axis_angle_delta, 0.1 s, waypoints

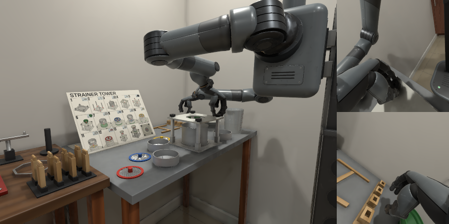R 698 -374 106, 24 -4 -97, 96 -12 24, 38, tips 16 20 123, 26 74 125, 6 74 125, -13 40 66. L 350 -132 158, 1 1 -100, 48 88 1, 20, tips 15 -29 123, 25 -68 125, 6 -63 124, -14 -43 56. Base. Camera -35 775 312, 60 -79 -15, -80 -61 0

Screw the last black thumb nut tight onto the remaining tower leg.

right position: 0.0 0.0 0.0; rotation: -0.21 -0.06 0.98 0.3; gripper: 3.7; thumb: 0.0 0.0 0.0; index: 0.0 0.0 0.0; middle: 0.0 0.0 0.0; ring: 0.0 0.0 -0.1
left position: 0.0 0.0 0.0; rotation: 0.34 -0.22 -0.91 0.3; gripper: 2.5; thumb: 0.0 0.4 0.0; index: 0.0 -0.3 0.0; middle: 0.0 -0.2 0.0; ring: 0.0 0.1 0.0
base: 0.0 0.0 0.0
